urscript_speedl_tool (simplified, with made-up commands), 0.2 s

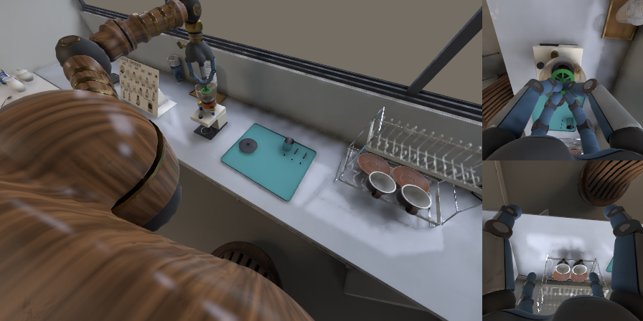R 574 338 -72, 0 100 0, -30 0 95, 195, tips 0 -110 179, 109 0 179, 0 109 179, -109 0 179. L -190 449 815, 0 100 0, -27 0 96, 8, tips 0 14 178, 14 0 178, 0 -14 179, -14 1 178. Base. Camera 1641, 0 82 57, 100 0 0

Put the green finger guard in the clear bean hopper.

right: speedl(in_tool([0.000, 0.000, 0.000, 0.00, 0.00, 0.00]), a=5)
right: rq_move(0)
right: set_thumb([0.000, 0.000, 0.000])
right: set_index([0.000, 0.000, 0.000])
right: set_middle([0.000, 0.000, 0.000])
right: set_ring([0.000, 0.000, 0.000])
left: speedl(in_tool([0.003, -0.003, 0.021, 0.00, 0.00, 0.00]), a=5)
left: rq_move(255)
left: set_thumb([0.000, 0.000, 0.000])
left: set_index([0.000, 0.000, 0.000])
left: set_middle([0.000, 0.000, 0.000])
left: set_ring([0.000, 0.000, 0.000])
set_base([0.000, 0.000, 0.00])
